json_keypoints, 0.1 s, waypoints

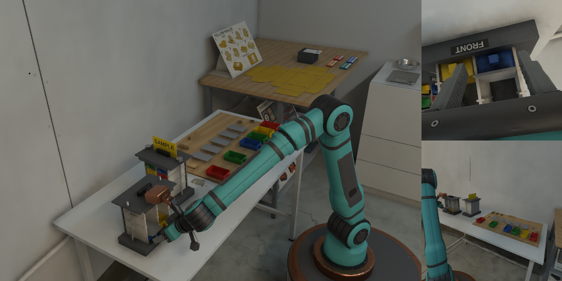R 752 366 67, 69 -26 -68, 36 93 1, 64. Base. Camera 350 1400 1045, 18 -86 -48, -98 -20 -2
{"arm": {"points": [670.1, 396.9, 148.2, 737.4, 326.7, 66.4, 767.5, 404.8, 66.9]}, "base": [0.0, 0.0, 0.000]}

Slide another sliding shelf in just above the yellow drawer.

{"arm": {"points": [670.5, 396.5, 148.5, 743.4, 341.0, 66.7, 762.1, 389.6, 67.0]}, "base": [-0.8, 0.7, 0.000]}
